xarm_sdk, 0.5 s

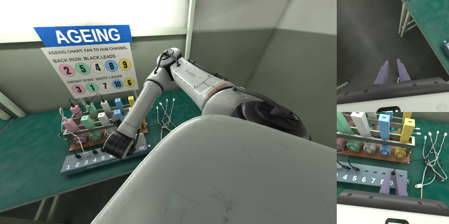R 428 -245 77, 43 -38 -81, -67 -74 0, 15. L 385 354 284, 24 11 -97, 42 -91 0, 28. Base. Head -59 42. Camera 114 -71 560, 39 -63 -67, -85 -52 0
right.set_servo_cartesian([427.5, -245.1, 77.2, -179.8, -35.4, -42.0])
right.set_gripper_position(98)
left.set_servo_cartesian([385.0, 353.6, 284.4, -180.0, -15.1, 25.1])
left.set_gripper_position(188)
base.move(0.0, 0.0, 0.0)
head.move(-58.7, 42.1)

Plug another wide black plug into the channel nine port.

right.set_servo_cartesian([426.9, -246.5, 72.1, -179.8, -35.3, -42.1])
right.set_gripper_position(0)
left.set_servo_cartesian([385.1, 353.7, 284.8, -180.0, -15.1, 25.1])
